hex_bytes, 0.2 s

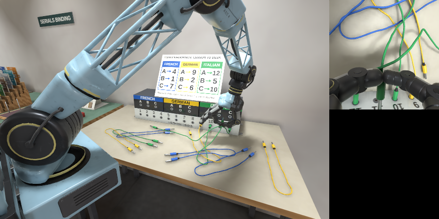R 281 383 751, -23 97 7, -92 -24 32, 0, tips 0 -13 158, 30 97 176, 0 7 161, -30 97 176. Base. Camera 501, -1 36 93, 100 2 0

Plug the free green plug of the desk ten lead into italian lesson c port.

6F26FB77472B89287BFFF800800800800800800800800800800800800800800800
